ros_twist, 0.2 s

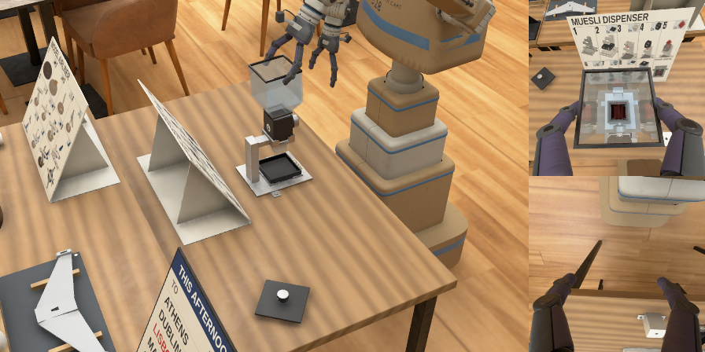R 260 -122 81, 19 0 -98, -1 100 0, 120, tips 0 -69 146, 0 68 146. L 595 195 342, 58 2 -81, -1 -100 -3, 97, tips 0 58 146, 0 -56 147. Base. Camera 1273 1507 1171, -34 -70 -63, -90 45 -1

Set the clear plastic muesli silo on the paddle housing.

right_twist: {linear: {x: -0.001, y: 0.002, z: 0.000}, angular: {x: 0.00, y: 0.00, z: 0.00}}
right_gripper: {position: 0.120}
right_thumb: {thumb_x: 0.000, thumb_y: 0.000, thumb_z: 0.000}
right_index: {index_x: 0.000, index_y: 0.000, index_z: 0.000}
left_twist: {linear: {x: -0.025, y: 0.021, z: -0.012}, angular: {x: -0.14, y: -0.10, z: 0.00}}
left_gripper: {position: 0.082}
left_thumb: {thumb_x: 0.000, thumb_y: 0.000, thumb_z: 0.000}
left_index: {index_x: 0.000, index_y: 0.000, index_z: 0.000}
cmd_vel: {linear: {x: 0.000, y: 0.000}, angular: {z: 0.00}}
